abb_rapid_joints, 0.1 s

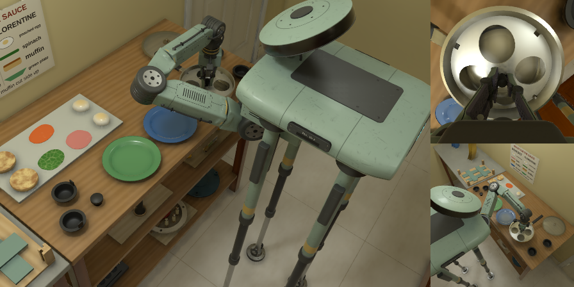R joints -42 108 73 132 -115 -90 -37, 519 -157 70, 0 0 -100, -82 -58 0, 16. Torso joints 619. Base. Camera -202 970 1226, 33 -57 -75, -81 -58 9
MoveAbsJ [-42.4,108.0,72.7,131.7,-114.6,-90.2,-37.5], vmax, fine, tool0;
g_MoveTo 15.9;
Set_torso [618.8];
Set_base [0.0,0.0,0.0];

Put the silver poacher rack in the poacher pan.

MoveAbsJ [-42.3,107.7,73.4,132.0,-113.9,-89.9,-37.6], vmax, fine, tool0;
g_MoveTo 36.1;
Set_base [-0.2,0.1,0.0];
